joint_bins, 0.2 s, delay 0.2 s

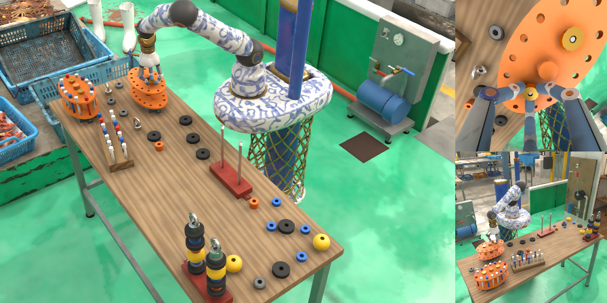R joints 4 48 -61 112 53 54 84, 334 -331 152, 0 -2 -100, -100 -6 0, 22, tips 0 -19 146, 14 10 145, -19 8 147. Torso joints 578. Base. Camera 1098 1300 1326, -44 -60 -67, -82 58 1

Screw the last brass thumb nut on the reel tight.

126 134 123 128 133 134 168 14 128 122 130 134 132 131 120 132 132 128 128 128 128
